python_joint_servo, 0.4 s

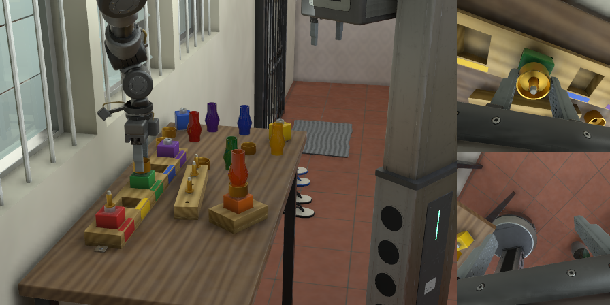R joints 91 46 -111 96 -70 -1 139, 514 -367 1057, 0 0 -100, 0 -100 0, 110. L joints 67 64 -115 97 -45 -15 -17, 365 477 892, 0 0 -100, 68 -73 0, 43. Torso joints 945. Base. Camera -908 1288 1511, 70 -61 -37, -65 -76 -1
right.servo_j([1.585, 0.810, -1.930, 1.674, -1.223, -0.025, 2.429])
right.gripper.move(0.110)
left.servo_j([1.164, 1.115, -2.013, 1.702, -0.780, -0.269, -0.301])
left.gripper.move(0.043)
torso.move(0.945)
base.move(0.000, 0.000, 0.000)

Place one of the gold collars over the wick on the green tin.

right.servo_j([1.585, 0.807, -1.930, 1.672, -1.223, -0.024, 2.430])
left.servo_j([1.241, 1.088, -2.153, 1.698, -0.711, -0.248, -1.204])
left.gripper.move(0.035)
